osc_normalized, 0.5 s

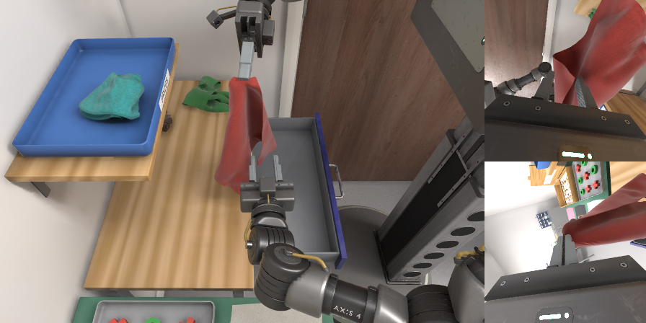R 493 19 1181, 12 91 -41, -6 -40 -91, 2. L 451 68 978, 3 -100 -3, 100 3 0, 41. Base. Camera 477 516 1557, 3 -61 -79, -100 -2 -2

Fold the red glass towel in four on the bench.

[0.000, 0.000, 0.000, 0.000, 0.000, 0.000, 1.00, 0.000, -0.011, 0.001, 0.000, 0.000, 0.000, 0.25, 0.000, 0.000, 0.000]
